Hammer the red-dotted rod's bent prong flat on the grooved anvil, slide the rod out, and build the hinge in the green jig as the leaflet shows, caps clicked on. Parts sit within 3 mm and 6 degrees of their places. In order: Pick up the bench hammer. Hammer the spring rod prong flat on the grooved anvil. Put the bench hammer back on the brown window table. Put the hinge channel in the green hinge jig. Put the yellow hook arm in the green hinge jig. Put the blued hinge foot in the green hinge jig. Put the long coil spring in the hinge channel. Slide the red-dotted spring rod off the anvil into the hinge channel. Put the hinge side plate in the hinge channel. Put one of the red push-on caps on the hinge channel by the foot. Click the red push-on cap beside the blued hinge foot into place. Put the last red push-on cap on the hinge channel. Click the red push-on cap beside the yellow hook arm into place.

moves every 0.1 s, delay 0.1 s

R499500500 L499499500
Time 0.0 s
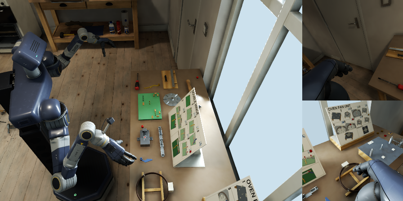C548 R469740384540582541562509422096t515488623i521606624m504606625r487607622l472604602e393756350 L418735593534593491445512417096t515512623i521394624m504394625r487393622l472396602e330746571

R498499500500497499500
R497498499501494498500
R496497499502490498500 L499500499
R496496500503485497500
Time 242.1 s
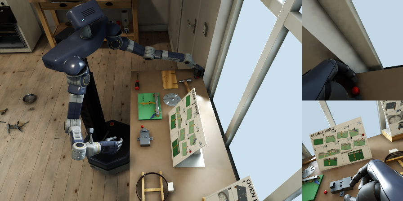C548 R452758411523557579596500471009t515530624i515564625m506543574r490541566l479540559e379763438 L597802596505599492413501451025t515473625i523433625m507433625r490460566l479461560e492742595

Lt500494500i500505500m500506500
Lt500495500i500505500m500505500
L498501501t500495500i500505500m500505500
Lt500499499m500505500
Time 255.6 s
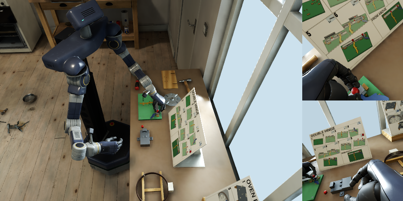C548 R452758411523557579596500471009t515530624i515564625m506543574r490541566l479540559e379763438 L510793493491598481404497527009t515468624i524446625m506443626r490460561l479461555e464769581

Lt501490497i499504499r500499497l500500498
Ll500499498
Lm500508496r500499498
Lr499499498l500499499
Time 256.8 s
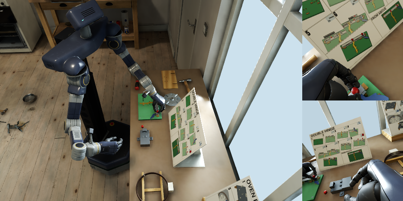C548 R451758411523557579596500471009t515530624i515564625m506543574r490541566l479540559e379763438 L510794493492598481404497527010t515469624i524445626m506442626r490458556l478459551e464769581

L500500501t500504500i500496500m500496500
Lt500505500i500491500m500492500r500500502l501500501
Lt500502500i500491500m500494500l501502503
Lt500499500i500494500r500501506l501501505
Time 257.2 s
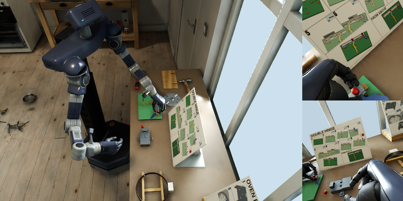C548 R451758411523557579596500471009t515530624i515564625m506543574r490541566l479540559e379763438 L510794493491598481404497527021t515473624i524439625m506436626r490459557l478460552e464769581

Lr500501504
Lm500500499l501500503
Lr500500502l500500502
Lr500500502l500500502
Lr500500502
Lr500500502l500500501
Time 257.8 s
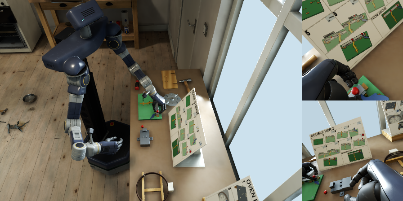C548 R451758411523557579596500471009t515530624i515564625m506543574r490541566l479540559e379763438 L510794493491598481404497527022t515472624i524435625m506434625r490460564l478461558e464769581

Lr500500502
Rt500499500i500501500
Rt500491502i500511503m499501510
Rt500477503i502524503m499509530
Rt500466500i505532500m498536546
Rt500468497i505529497m500558539
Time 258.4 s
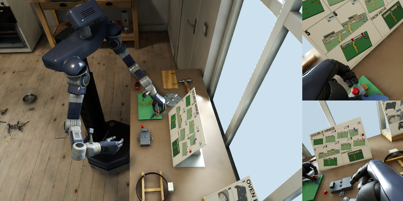C548 R451758411523557579596500471034t515515627i516581628m505546595r490541566l479540559e379763438 L510794493491598481404497527022t515472624i524435625m506434625r490460566l478461559e464769581

Rt501479496i503519496m501552520
Ri505509497m502530503
Ri504503499m501511499
hold
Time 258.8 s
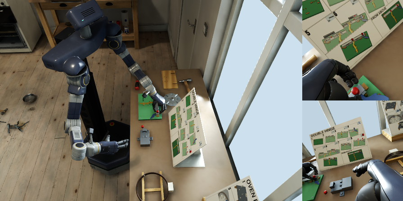C548 R451758411523557579596500471096t515489623i521604625m506602626r490541566l479540559e379763438 L510794493491598481404497527022t515472624i524435625m506434625r490460566l478461559e464769581

R501500504499499500500t500507501i501494500m500491500 L499494501
R506502511496496501500t500511501i500489500m500487500 L499482502
R512505519492493501500t499513501i500489500m500488500 L500471507499501500500e513493502
R516507525490491501500t499513500i500490499m500488500 L502466517496501501500e507495509
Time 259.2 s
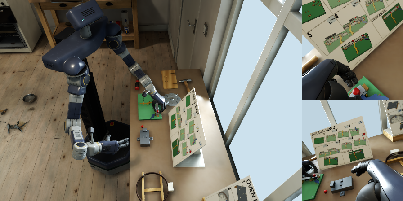C548 R453759413521559578597500474088t516494624i524597626m506597625r490541566l479540559e380763438 L510790493492598481404497527022t515472624i524435625m506434625r490460566l478461559e465768580

R519508530488489502500t500512500i500488500m500488500 L504469531493501503500
R519509531487489502500t500513500i500488500m500488500 L505478545491502504500
R519509532487488501500t500512500i500487500m500488500 L506484552489503503500
R520509532487488501500t500511500i500488500m500488500 L506486554488503503500
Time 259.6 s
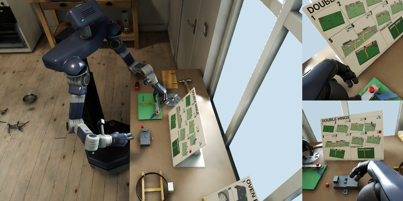C548 R460764424508572568599499490058t515510624i524582625m506583625r490541566l479540559e383765439 L512778505488595472405496530022t515471624i524435625m506434625r490460566l478461559e460769587

R520510532487488500500t500510500i500489500m500489500e508501499 L506487554488503504500
R520511532487488499500t500509500i500495500m500495500e507501499 L506489554489503504500
R520510532487489499500t500503500i500497500m500496500 L507489554489503504500
R519510532487489498500t500503500 L507488554489503504500
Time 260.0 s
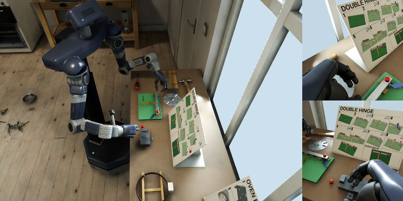C548 R469770440495586551599499511031t515524624i524569625m506570625r490541566l479540559e388765439 L514771531481587454406498535022t515471624i524435625m506434625r490460566l478461559e442774589

R519510532487488497500i500497500r500500499 L506488555489503505500e503495518
R519510532487488497500t500502500i500499500r500499500 L506489554489503505500e507493523
R518510532487488496500 L506489554488503505500e509491525
R518511532488488496500i500501500 L506488553488503505500
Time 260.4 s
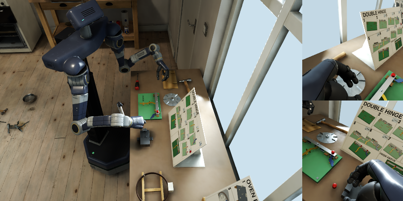C548 R477774451491594534596499527027t515525625i524567625m506568625r490540566l479540559e392766438 L516766551475578442408499538022t515471624i524435625m506434625r490460566l478461559e443772595

R518512531488489496500 L506488552489503505500
R517514529488489495500 L506488551489503505500
R513517524491491496500 L505490545490503504500
R507521514495495497500e501503506 L504492535493502503500
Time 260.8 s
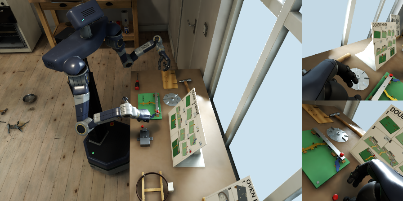C548 R485780464493599514590500544027t515526625i524568625m506568625r490540566l479540559e398765438 L518761574467564431409499542022t515471624i524435625m506434625r490460566l478461559e447767606

R502518505498498498500 L502494522496501502500
R499509500 L499496509498501501500
L498499501
hold
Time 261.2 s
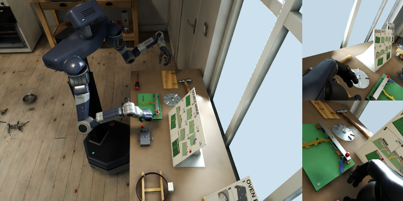C548 R487787468495599509588500548027t515526625i524568625m506568625r490540566l479540559e398767440 L520758585464557427410500545022t515471624i524435625m506434625r490460566l478461559e450763612

hold
hold
hold
R498499499 L498500498
hold
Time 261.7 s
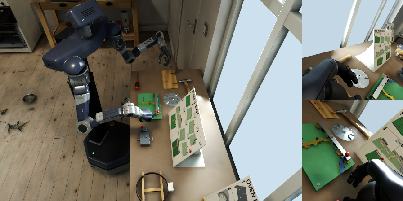C548 R487787468495599509588500548027t515526625i524568625m506568625r490540566l479540559e398767440 L520758585463557427411500545022t515471624i524435625m506434625r490460566l478461559e451763612

hold
hold
R493510497
R488520494
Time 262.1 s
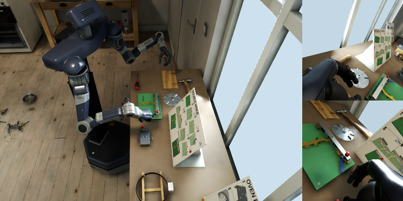C548 R487787468495599509588500548027t515526625i524568625m506568625r490540566l479540559e398767440 L519758585463557427411500545022t515471624i524435625m506434625r490460566l478461559e450763611

R489524495
R493524497
R496523498
R498520499
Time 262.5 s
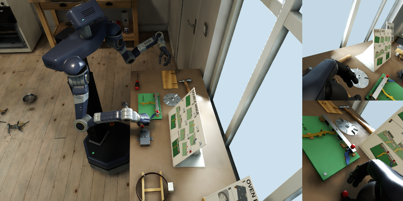C548 R483797466495599510588499548027t515526624i524568625m506568625r490540566l479540559e392770449 L519758585463557427411500545022t515471624i524435625m506434625r490460566l478461559e450763611

R499511499
R499503500
hold
hold
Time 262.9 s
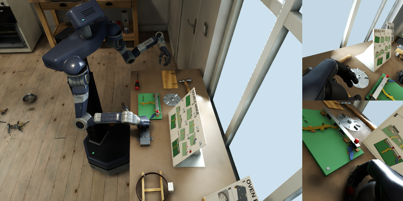C548 R483802466495599509588500548027t515526624i524568625m506568625r490540566l479540559e390772452 L519758585463557427411500545022t515471624i524435625m506434625r490460566l478461559e450763611

Rt500505500i500495500m500496500
hold
Rt500505500i500495500m500496500
Rt500505500i500495500m500496500
Rt500505500i500495500m500496501
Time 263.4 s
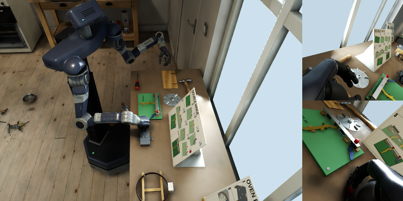C548 R483802466495599509588500548018t515531625i524563625m506564625r490540566l479540559e390772452 L519758585463557427411500545022t515471624i524435625m506434625r490460566l478461559e450763611

Rt500505500i500495500m500496501
Rt500505500i500494500m500496500
Rt500500499i500499500m500495500
Rt500503499i499498499m500499499
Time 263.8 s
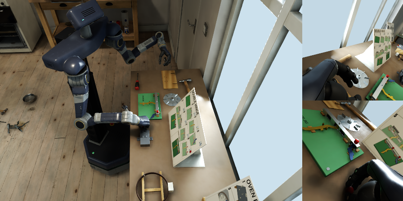C548 R483802466495599509588499548010t515534625i524558626m506560626r490540566l479540559e390772452 L519758585463557427411500545022t515471624i524435625m506434625r490460566l478461559e450763611

Rt501509497i499496498m500498499r500501499l500500499
Rt501515496i499494498m500496498r500500497l500500497
Rt502517495i499492498m500494498
Rt502515495i498492497m500493497r500500497
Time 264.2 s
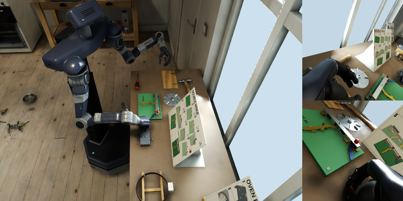C548 R483802466495599509588500548008t515536624i524558626m506559625r490540564l479540558e390772452 L519758585463557427411500545022t515471624i524435625m506434625r490460566l478461559e450763611

Rr500500497l501501498
Rr500500497l501501498
Rm499493497r500500497l500501498
hold
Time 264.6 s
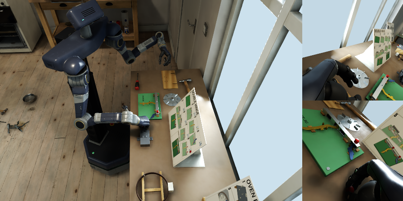C548 R483802466495599509588500548007t515537624i524557625m507559625r490540561l479541555e390772452 L519758585463557427411500545022t515471624i524435625m506434625r490460566l478461559e450763611

R499495499r500501497l500500498
R499487499e503496488
R499476500
R499466500500500500500r499501498l500501498
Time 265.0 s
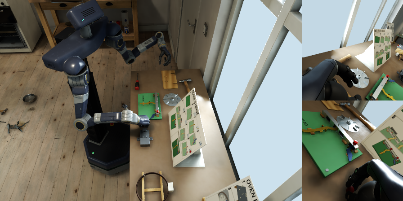C548 R483798465495599509588500548007t515537624i524557625m506559625r491541558l479541553e391771450 L519758585463557427411500545022t515471624i524435625m506434625r490460566l478461559e450763611

R501461504
R505462513
R511472525500501500500r500502499
R518486537500502500500
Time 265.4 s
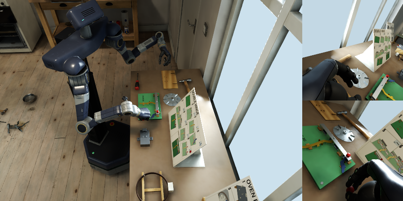C548 R485782469495599509588500548007t515537624i524557625m506559625r490541556l478542551e397767441 L519758585463557427411500545022t515471624i524435625m506434625r490460566l478461559e450764611

R522495544500503500500e532493496
R523499547e534492499
R522500547500502499500e536493503
R522500546500503499500e537492507
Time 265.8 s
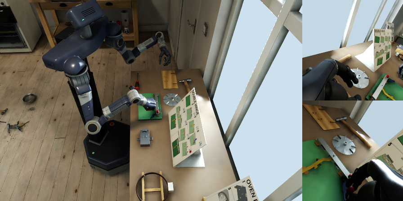C548 R496780492495599509589501545007t515537624i524557625m506559625r490543556l478542551e415763439 L519758585463557427411500545022t515471624i524435625m506434625r490460566l478461559e450763611

R522500546501503499500e538491510
R522500546501502499500
R519506541500502499500
R515514532500502499500
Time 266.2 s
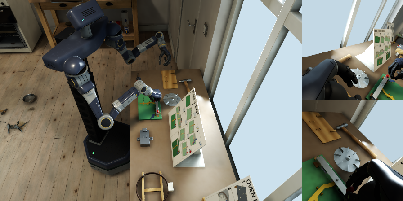C548 R505781510495599509591501542007t515537624i524557625m506559625r490543556l478542551e429759443 L519758585463557427411500545022t515471624i524435625m506434625r490460566l478461559e450764611

R509520519
R504523507
R500518501
R499508499
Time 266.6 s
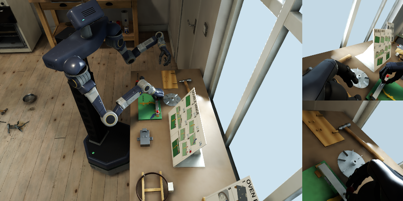C548 R508789518495599509591501541007t515537624i524557625m506559625r490543556l478542551e433759449 L519758585463557427411500545022t515471624i524435625m506434625r490460566l478461559e450764611

hold
hold
hold
R498500499501500500500
R497500499502500501500
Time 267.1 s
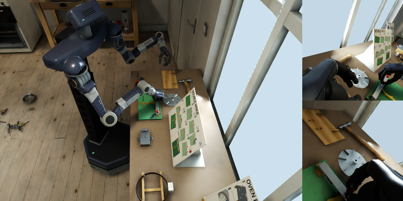C548 R509790518496599509591500541007t515537624i524557625m506559625r490543556l478542551e432760449 L519758585463557427411500545022t515471624i524435625m506434625r490460566l478461559e450764611

R497500499502500501500
R497501499502500501500
hold
hold
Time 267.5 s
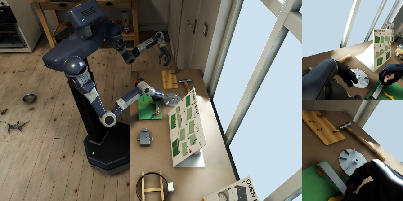C548 R508791518494599512591500541007t515537624i524557625m506559625r490543556l478542551e431761449 L519758585463557427411500545022t515471624i524435625m506434625r490460566l478461559e450764611

hold
R499500499501500500500
R499500499502500500500
R499502499
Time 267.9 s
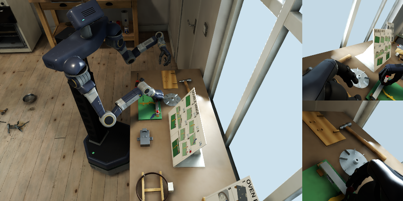C548 R508791518494599513591500541007t515537624i524557625m506559625r490543556l478542551e431761449 L519758585463557427411500545022t515471624i524435625m506434625r490460566l478461559e450764611

R498503500
R498505500
R499505499
hold
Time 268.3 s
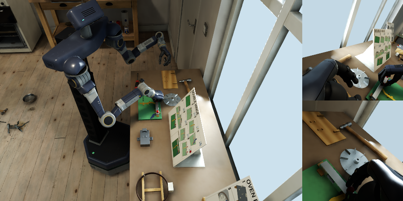C548 R508793518494599514591500541007t514537624i524558625m506559625r490543556l478542551e430762449 L519758585463557427411500545022t515471624i524435625m506434625r490460566l478461559e450764611

hold
hold
Rt501506498i499495499m500497499
Rt500499500i500499500m500499500
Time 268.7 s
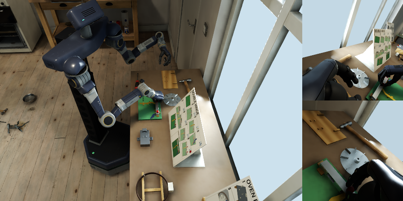C548 R508793518494599514591500541007t514537624i524558625m506559625r490543556l478542551e429762450 L519758585463557427411500545022t515471624i524435625m506434625r490460566l478461559e450764611

Rt500499500i500501500m500501500
Rt500498500i500503500m500503500
R498500500t500497500i500504500m500504500
Rt501494500i500507500m500506500r500499502l500499501
